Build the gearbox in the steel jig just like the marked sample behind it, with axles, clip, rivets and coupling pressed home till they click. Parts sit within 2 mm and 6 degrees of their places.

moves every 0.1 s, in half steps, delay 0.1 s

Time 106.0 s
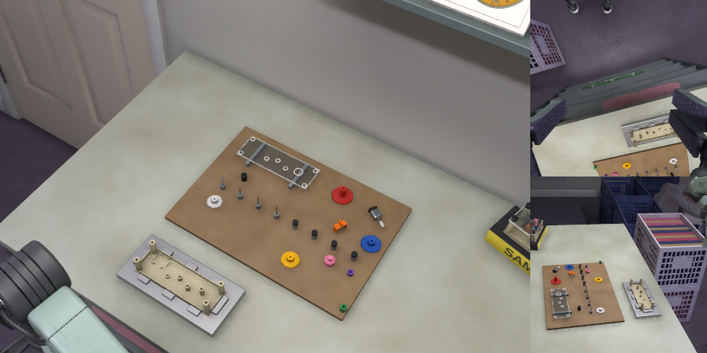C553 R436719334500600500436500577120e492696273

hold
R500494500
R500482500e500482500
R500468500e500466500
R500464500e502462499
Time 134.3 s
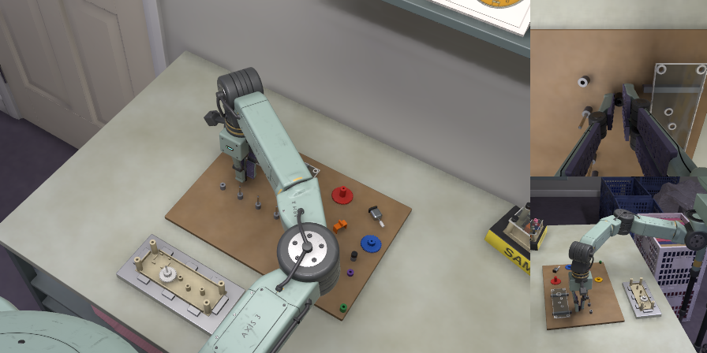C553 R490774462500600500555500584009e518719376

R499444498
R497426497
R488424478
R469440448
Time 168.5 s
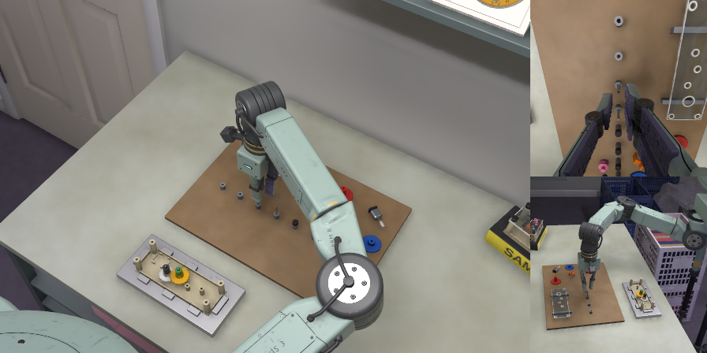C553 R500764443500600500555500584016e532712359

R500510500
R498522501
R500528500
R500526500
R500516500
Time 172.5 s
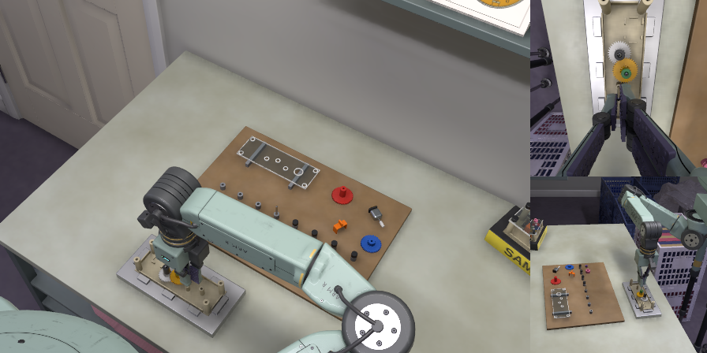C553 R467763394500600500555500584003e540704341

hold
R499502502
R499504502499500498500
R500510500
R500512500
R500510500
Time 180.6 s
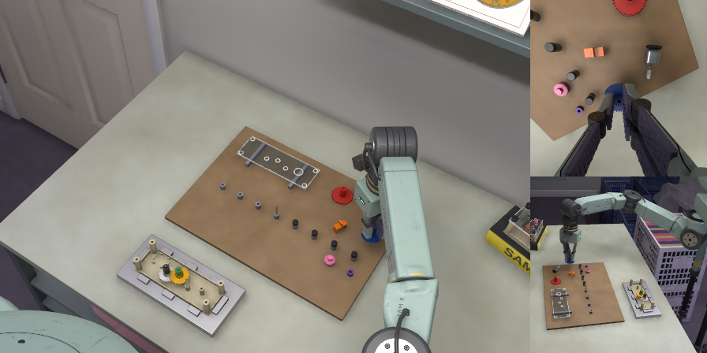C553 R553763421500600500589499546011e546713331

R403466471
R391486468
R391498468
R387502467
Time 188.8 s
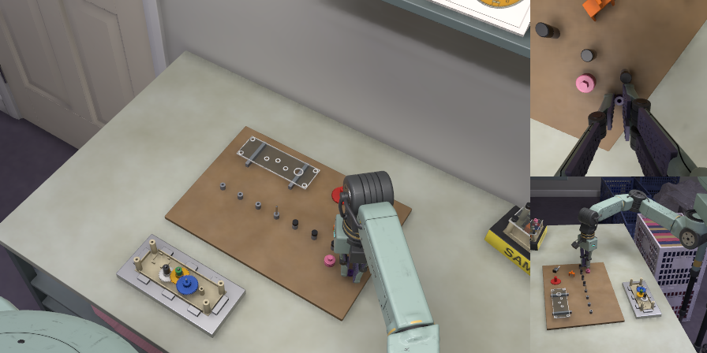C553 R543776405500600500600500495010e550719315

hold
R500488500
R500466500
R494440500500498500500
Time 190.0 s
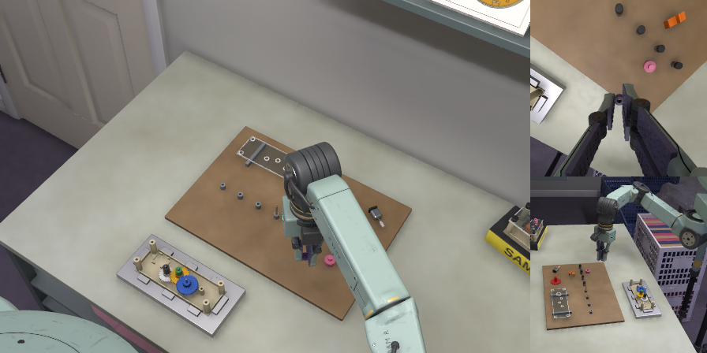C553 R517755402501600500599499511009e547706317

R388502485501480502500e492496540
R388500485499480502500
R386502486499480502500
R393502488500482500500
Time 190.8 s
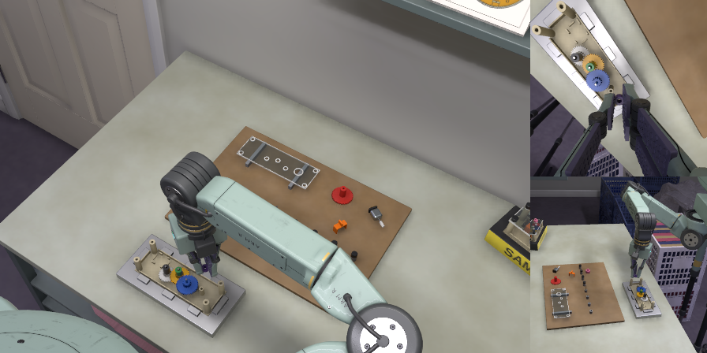C553 R472756396501600500593499538009e540701337

R472530497501490502500
R487526497501492502500
hold
R500502500
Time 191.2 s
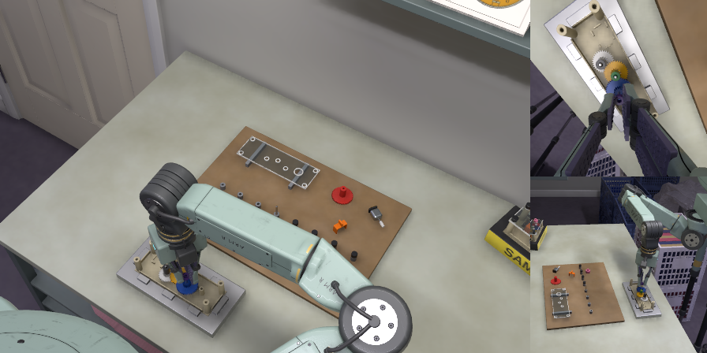C553 R465762395500600500589500545009e539703343

hold
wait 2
R500502500499500498500
R500504500
R500508500499500498500
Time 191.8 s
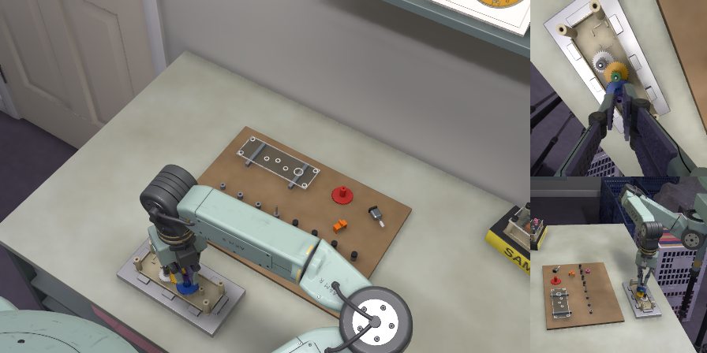C553 R465763395501600500589499545009e538703343

R500512500
R500514500
R500514500
R500508500
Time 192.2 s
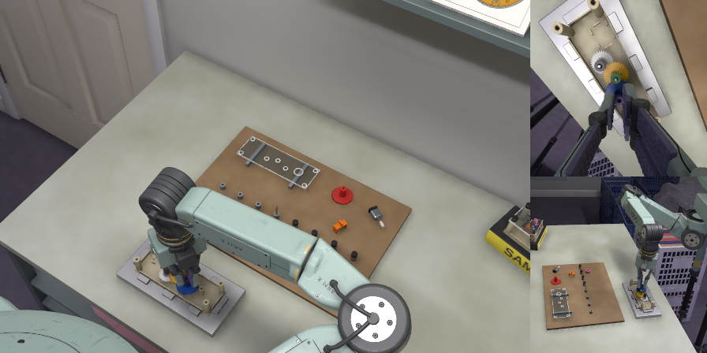C553 R465765395501600500589499545009e538703343

hold
hold
R500500500500500500510
R500500500500500500506
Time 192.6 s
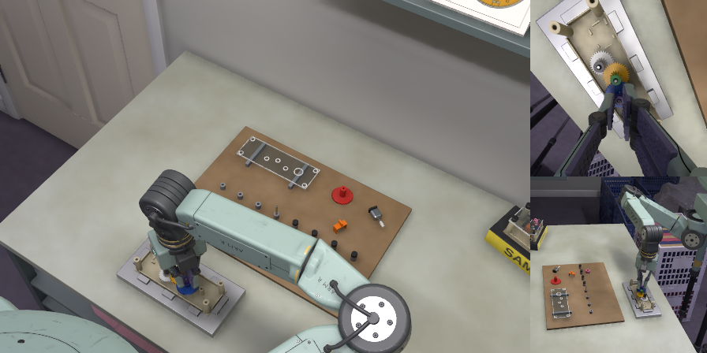C553 R465766395501600500589499545009e539704344

hold
hold
R502490499
R502468501
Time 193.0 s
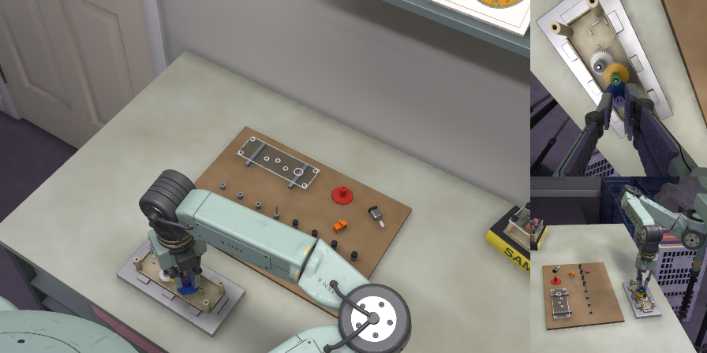C553 R465766395501600500589499545016e539704344

R517458516500498500500
R537464537500496500500
R559478556500494500500
R568494566500494500500
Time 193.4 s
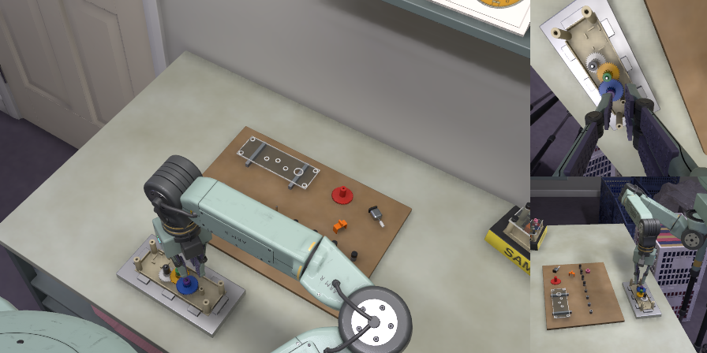C553 R469759399501600500588499547015e539702342

R574506571500494500500
R577512574500492500500
R576512572502492499500
R576510572502492499500
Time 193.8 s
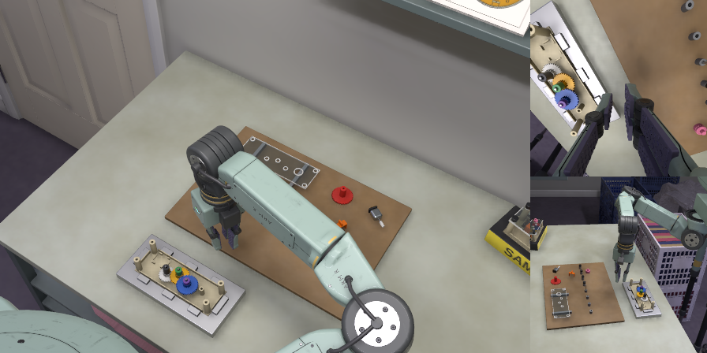C553 R484759413500600499586500551015e540706343

R570510566502492499500
R565512561502492499500
R554512553501494498500
R546510547501494498500
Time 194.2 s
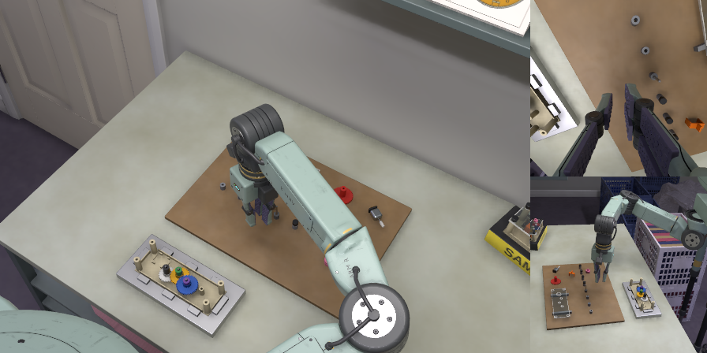C553 R499761427500600500583501556015e539710347

R537510537502494499500
R528512527502494499500
R517510518
R507506509
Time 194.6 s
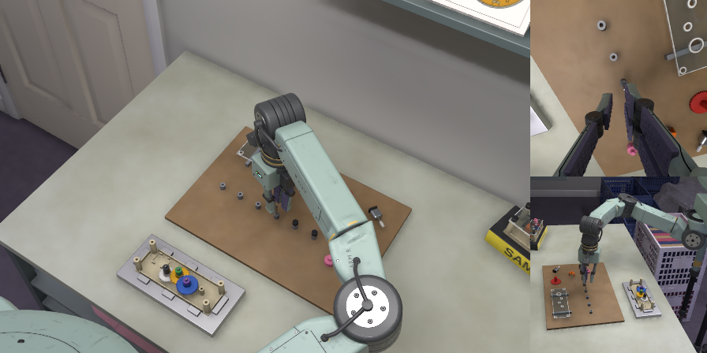C553 R508763435500600500581501559015e538712351

hold
hold
hold
R500510500
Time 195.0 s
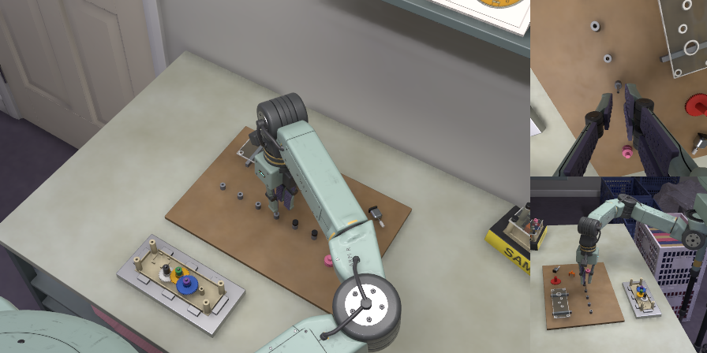C553 R509764437500600500580500560015e538713351

R499522498
R499528498
R500526500e504520501
hold
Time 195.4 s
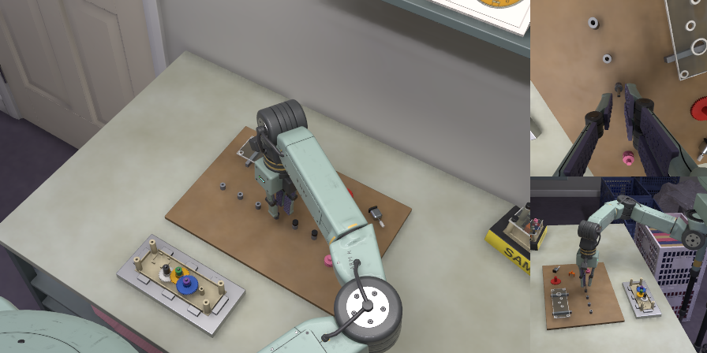C553 R509769436500600500580500560015e538715351

R498504501
hold
hold
hold
R500500500500498500485
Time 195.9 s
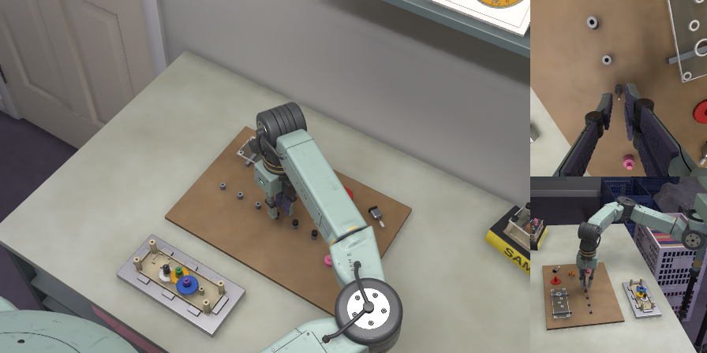C553 R508770436500600500580500560016e538716351

hold
hold
hold
hold
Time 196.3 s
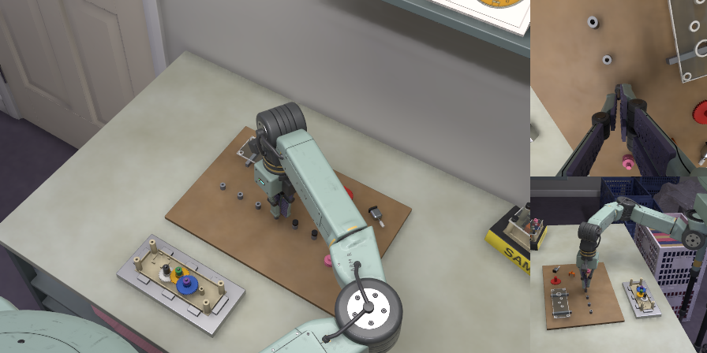C553 R508770436500600500580500560004e538716351

hold
hold
hold
R500488500
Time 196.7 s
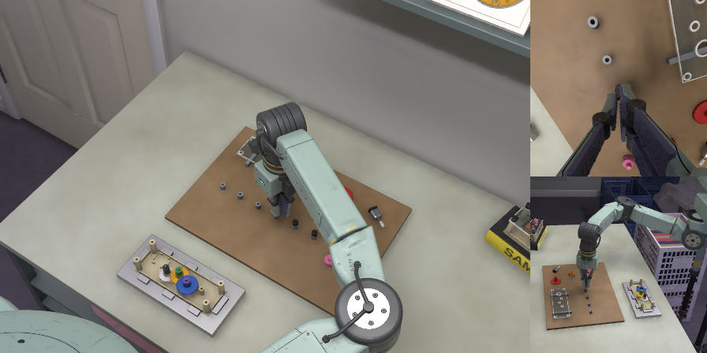C553 R508770436500600500580500560003e538716351

R500468500
R497444497
R493426490
R477424471
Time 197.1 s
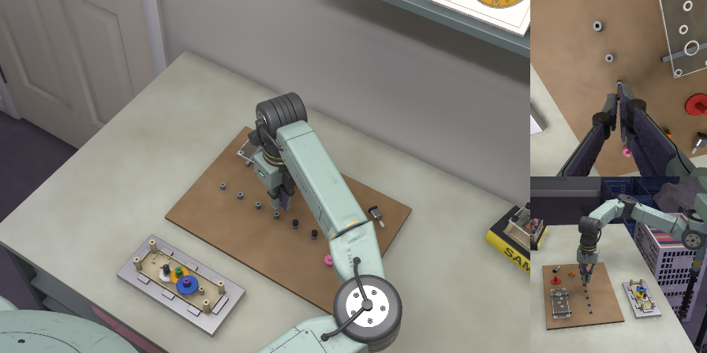C553 R508761436500600500580499560003e538713351

R458440447
R445460428
R438480420
R435494414
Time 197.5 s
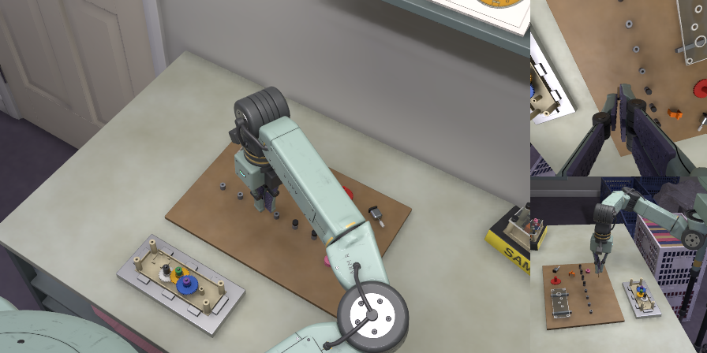C553 R499750424501600501580499560003e538706346

R433500415
R433502415
R433504417
R438508420
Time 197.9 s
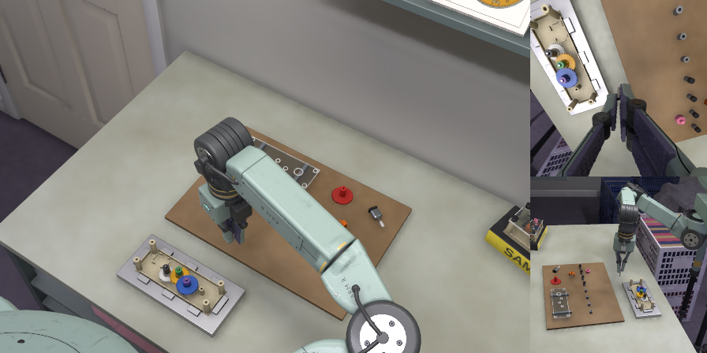C553 R485749406501600501580498560003e541703337

R445516428
R458528445
R472542466
R486546485
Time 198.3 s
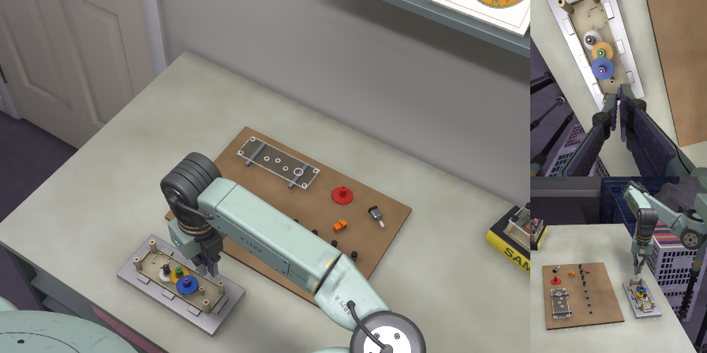C553 R474754393501600501580499560003e541701333

R494542493
R499528498e507520502
hold
R500504500
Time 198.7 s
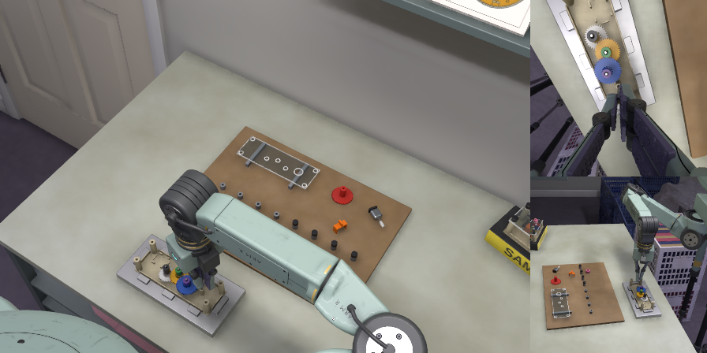C553 R473761392500600500580500560003e543705334

hold
R500500500
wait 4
R500504500
R500510500
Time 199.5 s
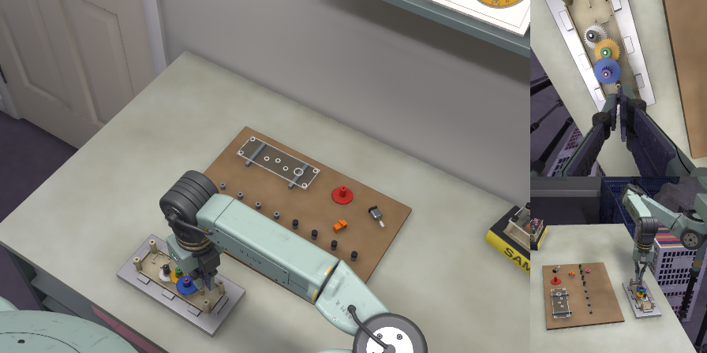C553 R473761392500600500580500560003e543705334

R500514500
R500510500
hold
hold
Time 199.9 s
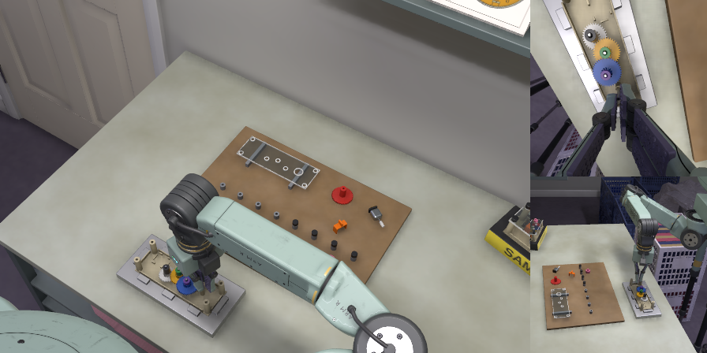C553 R473764392500600500580500560003e543706334

hold
R500506500
R500514500
R500518500
R500516500
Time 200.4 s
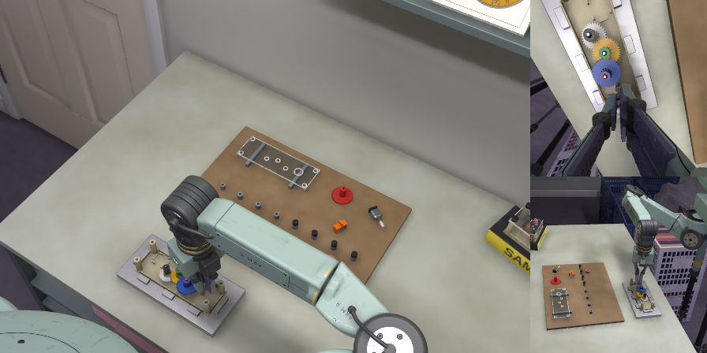C553 R473765392500600500580500560003e543707334

R500514500
R500512500
R500514500
R500516500
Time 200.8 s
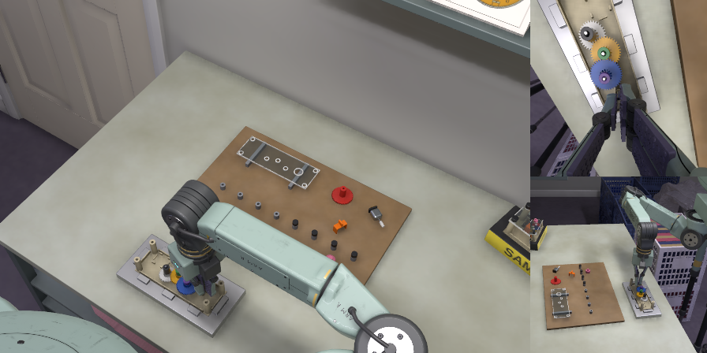C553 R473767391500600501580499560003e543708335

R500516500
hold
R500508500
R500502500
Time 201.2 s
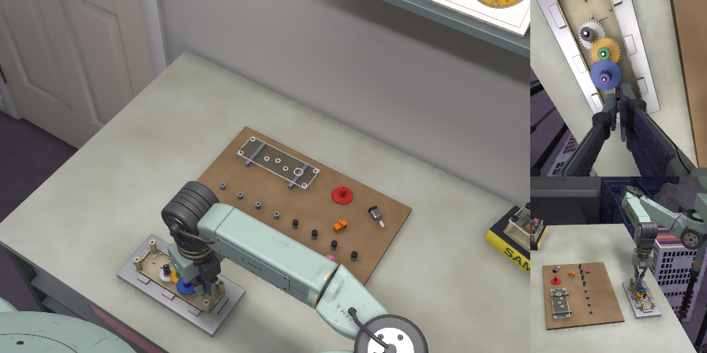C553 R473768392500600501580499560003e543708334

R500498500
R500496500
hold
hold
